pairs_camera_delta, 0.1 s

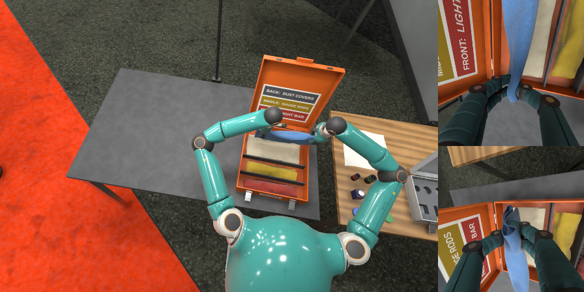R 452 -43 1086, 3 14 99, -19 97 -14, 0, tips 0 -10 146, 12 4 147, -12 5 146. L 212 -82 1094, 2 14 99, -19 97 -14, 0, tips 0 11 146, 12 -5 148, -12 -6 147. Base. Camera 1124, 5 -46 -89

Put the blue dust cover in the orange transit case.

R: position x=+0 y=+0 z=+0 thumb thumb_x=+0 thumb_y=+30 thumb_z=-18 index index_x=+0 index_y=-25 index_z=-15 middle middle_x=+0 middle_y=-22 middle_z=-12 | L: position x=+0 y=+0 z=+0 thumb thumb_x=+0 thumb_y=-31 thumb_z=-19 index index_x=+0 index_y=+26 index_z=-14 middle middle_x=+0 middle_y=+24 middle_z=-13 | base forward=+0 left=+0 turn_left=+0.0
